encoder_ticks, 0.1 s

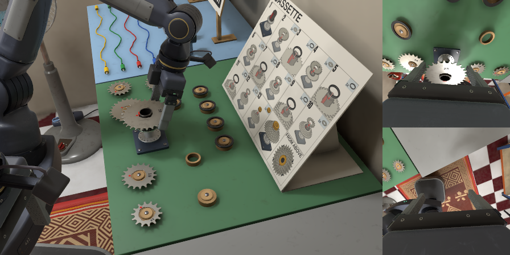R joints -2 0 2 90 -20 92 4, 373 -297 246, 0 0 -100, 0 -100 0, 110. L joints -5 31 -1 85 -10 84 29, 441 199 87, -32 -12 -94, 34 -94 0, 101. Torso joints 408. Base. Camera 634 -540 665, -12 76 -64, 99 10 -7
2023,2048,2070,3068,1821,3093,2091,110,1993,2397,2032,3020,1930,3003,2383,101,408,0,0,2048

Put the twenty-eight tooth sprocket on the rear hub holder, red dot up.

2023,2048,2070,3068,1821,3093,2090,110,1997,2406,2031,3030,1929,2983,2381,63,408,0,0,2048
